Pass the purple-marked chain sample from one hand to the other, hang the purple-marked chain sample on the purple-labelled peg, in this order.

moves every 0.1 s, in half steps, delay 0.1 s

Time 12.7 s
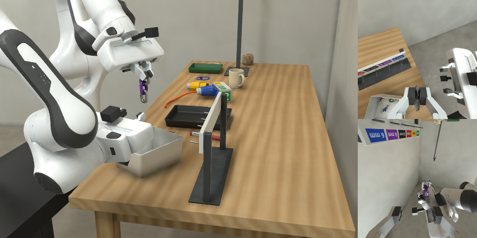C521 R470588499554473580417502556048e367508460 L479570514553573457438499421008e406506637

R494500512512498496500 L502496496
L502500502498500500500
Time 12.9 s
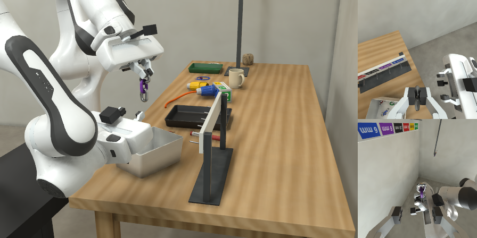C521 R469588500553469579417501556048e371508463 L479569512555571457438500422008e406506636

hold
L500500500
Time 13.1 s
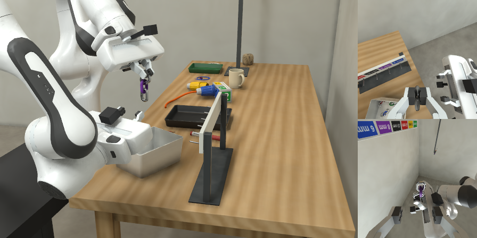C521 R469588501552466578417500555048e372508464 L480569512555571456438500422008e406506636

hold
R500500502
R504496510
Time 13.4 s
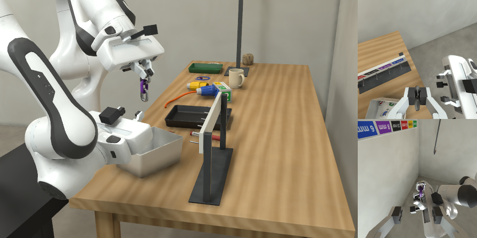C521 R469588501552466578417500555048e372509465 L480569512555571456438500422008e406506636

R509492522
R515486538502502498500
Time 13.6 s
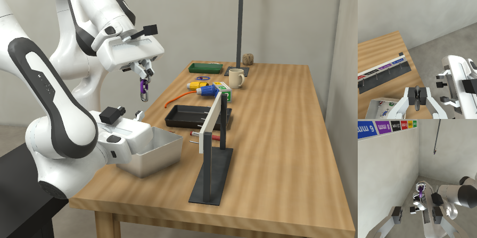C521 R469588501552466579417500555048e372508465 L480569512555571456438500422008e406506636

R519480549
R519480549500502500500
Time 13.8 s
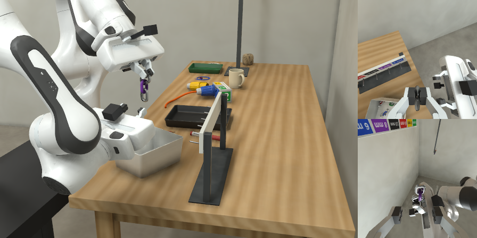C521 R471587505552465578417500555048e372508466 L480569512555571456438500422008e406506636

R519482541
R519486533
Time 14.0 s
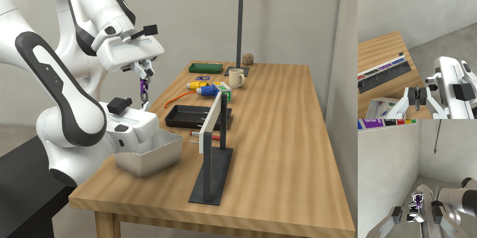C521 R473584511552465578417500556048e372508467 L480569512555571456438500422008e406506635

R519488527
R513492518
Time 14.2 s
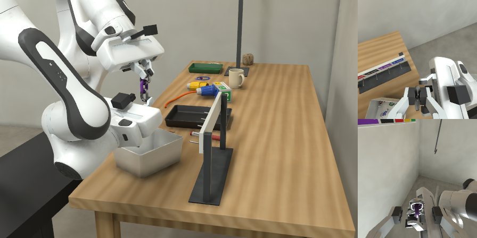C521 R475583514552465578417500556048e372508468 L480569512555571456438500422008e406506635

R508494512
R504496506
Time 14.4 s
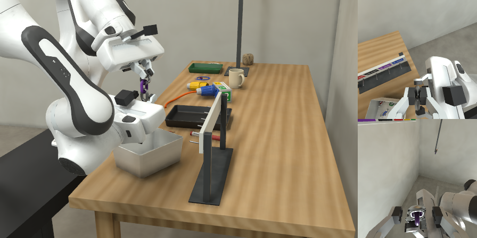C521 R476582516552465578417500556048e372508469 L480569512555571456438500422008e406506636

hold
hold
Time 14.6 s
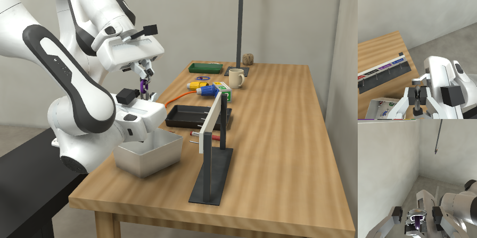C521 R477581518553465578417500556048e372508469 L480569512555571456438500422008e406506636

R500500500500502500460
R500500500500502500460
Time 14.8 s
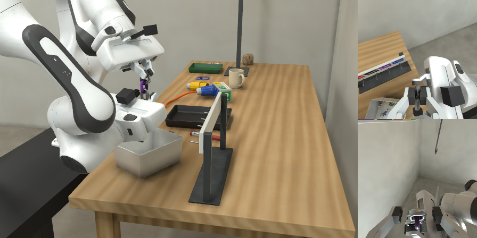C521 R477581518553465578417500556048e372508469 L480569512555571456438500422008e406506636

R500500500500500500460
R500500500500500500460
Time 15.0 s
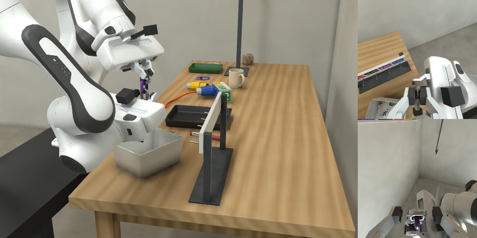C521 R477581518553465577418500557048e372508468 L480569512555571456438500422008e406506636

R500500500500500500473
hold
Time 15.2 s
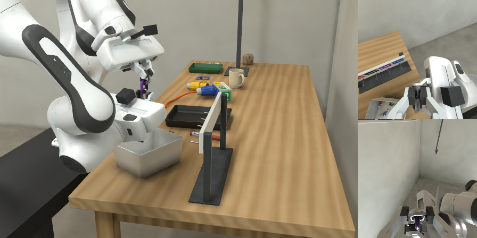C521 R477581518553465577418500557027e372508469 L480569512555571456438500422008e406506636

hold
hold
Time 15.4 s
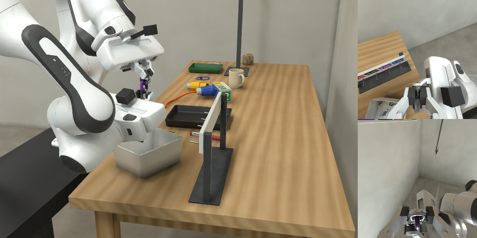C521 R477581518553465577418500557026e372508468 L480569512555571456438500422008e406506636

hold
hold
L500500500500500500529
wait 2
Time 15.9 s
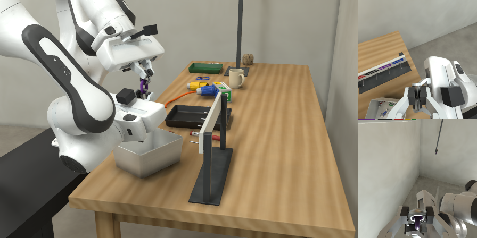C521 R477581518553465577418500557026e372508469 L480569512555571456438500422008e406506636

hold
hold
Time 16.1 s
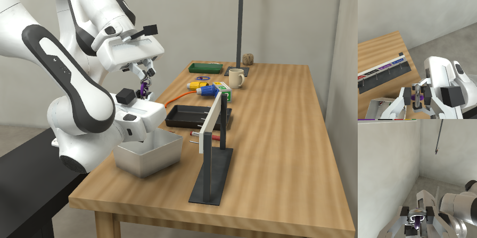C521 R477581518553465577418500557026e372508469 L480569512555571456438500422031e406506635

hold
hold
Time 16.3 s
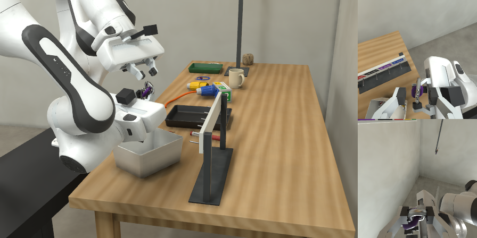C521 R477581518553465577418500557026e372508469 L480569512555571456438500422037e406506636

hold
hold
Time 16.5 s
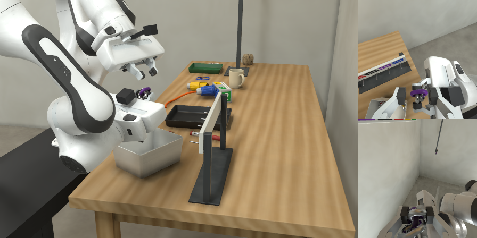C521 R477581518553465577418500557026e372508469 L480569512555571456438500422037e406506636

hold
L496496504
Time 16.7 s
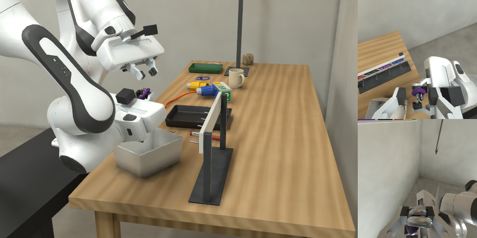C521 R477581518553465577418500557026e372508469 L480569512555571456438500422037e406506636

L490486508
L480472517
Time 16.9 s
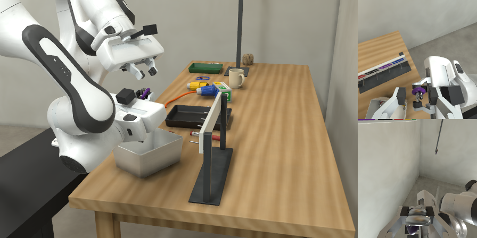C521 R477581518553465577418500557026e372508469 L479568513555571456438500422037e406506636

L471460529e479502549
R500500500498500500500 L469456545500500500540
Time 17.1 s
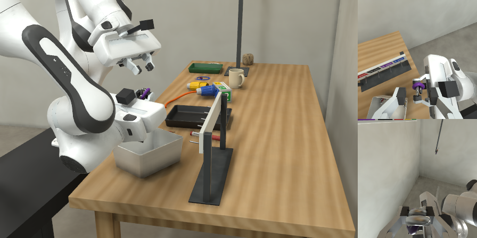C521 R477581518553465577418500557026e372508469 L477566514555571456438500422037e404506639

R500500502492504500500 L478462561500500500540
R502500504484508498500 L492472576502500500540
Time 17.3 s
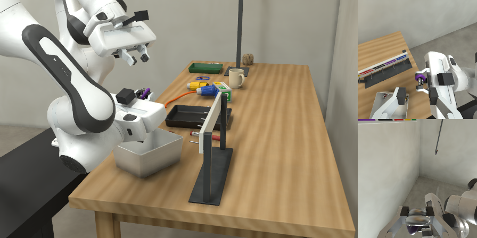C521 R477582518553466578418501557026e372508468 L473560521555570455438499422037e401506646

R504502506474512497500 L507480590502500502540
R506504508464516497500 L517488598500500502538
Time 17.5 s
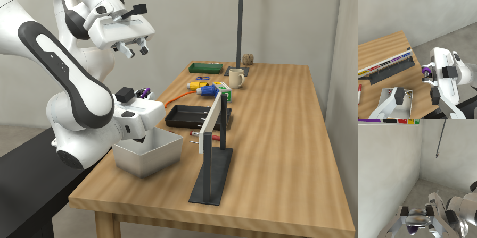C521 R477582518555469578419504559026e370508467 L473558527555570456438500422042e398508654

R506504508458520497500 L517490600
R506504510454520497500e463496463 L517490602
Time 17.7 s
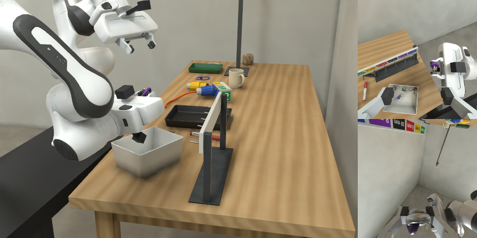C521 R478582519561481577425517563026e366507464 L475556540555571455437499422077e394511663

R506506510450518497500e471498473 L519490601502498500500
R506506508450516497500 L519490599
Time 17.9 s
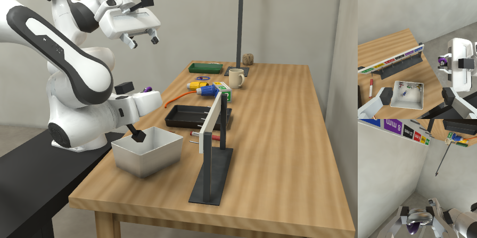C521 R479583520566493575430529565026e362507460 L477555551555571455437499422080e391516672

R508506508450514497500 L517488602e474558575
R510508510450512497500 L517490600e474562571
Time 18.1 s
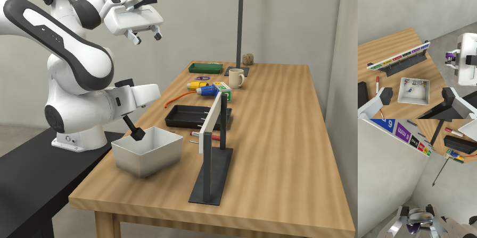C521 R480584521570506571434543562026e360507459 L478553562555571455437500422080e388521681

R510508510450510497500 L517492594e472562559
R508510510450508497500 L512492578
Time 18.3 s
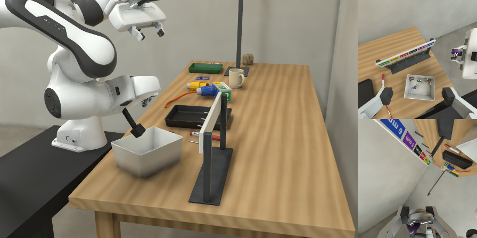C521 R481585522573518566437555555026e359506460 L480553573555571455437500422080e385528689

R510512510450504497500 L510494556
R512514512448502498500 L507496532
